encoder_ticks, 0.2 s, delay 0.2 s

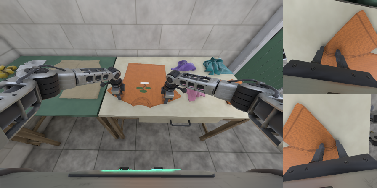R joints 62 28 -88 70 69 -71 -39, 495 -168 794, 1 0 -100, -100 10 -1, 38. L joints 71 21 -104 59 85 -63 -54, 526 153 794, 1 0 -100, 99 -10 1, 38. Torso joints 475. Base. Head 0 52. Camera 114 0 1341, 62 0 -79, 0 -100 0
2748,2372,1052,2850,2837,1239,1600,38,2861,2284,860,2719,3012,1335,1434,38,475,0,0,2048,2049,2639

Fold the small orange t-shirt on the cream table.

2744,2370,1051,2846,2837,1242,1598,29,2856,2278,859,2709,3013,1331,1429,30,474,0,0,2048,2049,2639
